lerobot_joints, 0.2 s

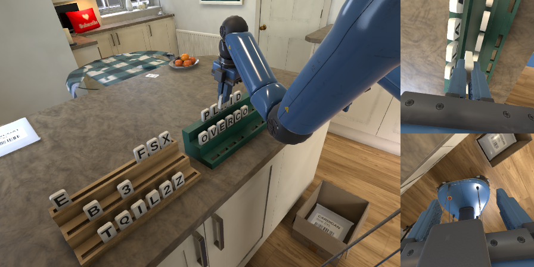R joints -15 5 111 0 -113 15, 446 -120 115, 4 1 -100, 0 -100 -1, 94. L joints 0 23 100 -6 -112 113, 580 235 191, 17 9 -98, -88 -43 -19, 11. Torso joints 838. Base. Camera -85 509 549, 79 -21 -57, -31 -95 -8
{"right_j1.pos": -14.6, "right_j2.pos": 4.6, "right_j3.pos": 111.3, "right_j4.pos": 0.0, "right_j5.pos": -113.3, "right_j6.pos": 14.6, "right_grip.pos": 100, "left_j1.pos": -0.2, "left_j2.pos": 22.7, "left_j3.pos": 99.7, "left_j4.pos": -5.8, "left_j5.pos": -112.4, "left_j6.pos": 113.3, "left_grip.pos": 11, "t1.pos": 837.9, "forward.pos": 0.0, "left.pos": 0.0, "turn_left.pos": 0.0}

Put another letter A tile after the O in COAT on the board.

{"right_j1.pos": -14.6, "right_j2.pos": 4.6, "right_j3.pos": 111.3, "right_j4.pos": 0.1, "right_j5.pos": -113.3, "right_j6.pos": 14.6, "right_grip.pos": 100, "left_j1.pos": -6.0, "left_j2.pos": 27.8, "left_j3.pos": 91.1, "left_j4.pos": -5.0, "left_j5.pos": -111.7, "left_j6.pos": 119.8, "left_grip.pos": 0, "t1.pos": 837.9, "forward.pos": 0.0, "left.pos": -0.1, "turn_left.pos": 0.0}
